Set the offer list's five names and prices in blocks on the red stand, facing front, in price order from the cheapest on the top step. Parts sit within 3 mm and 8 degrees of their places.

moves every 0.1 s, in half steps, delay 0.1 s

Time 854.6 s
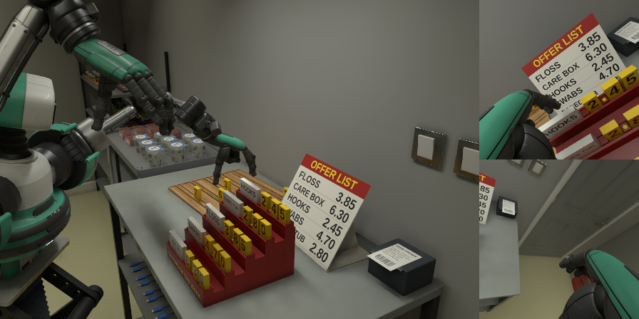C520 R454539407499600500599500487096t515488623i521606624m504606625r487607622l472604602e393556372 L490601502505600499413504452096t515512623i523396625m506394626r490460566l479460559e426560566

L432476421500500504500l500501501e508472452
L432476421e507472448
L434478421500502504500e507474444
L434478421e502470439
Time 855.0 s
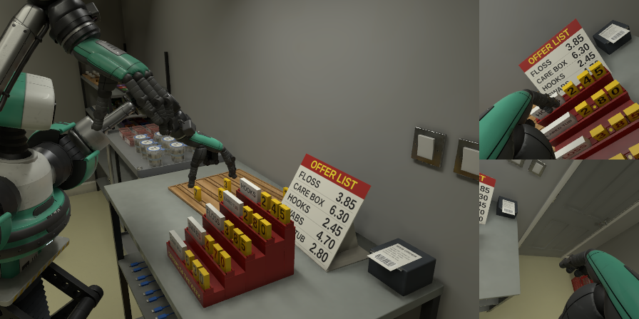C520 R454540407499600500599501487096t515488623i521606624m504606625r487607622l472604602e393556372 L476596486503600500412502452096t515512623i523394624m506394626r490460566l478461560e427554555

L437478423e489458439
L443480434501500502500e484460443
L453484447e482466451
L470492463e485474467
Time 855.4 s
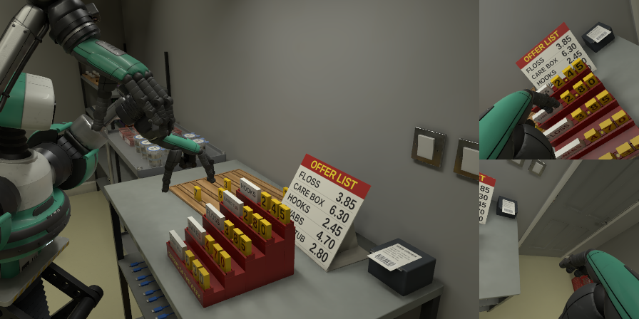C520 R454539407499600500599500487096t515488623i521606624m504606625r487607622l472604602e393556372 L464592472502600500412502452096t515512623i523394624m506394626r490460566l478461560e424546543

L484504479e488482479
L492506493
hold
L500498500
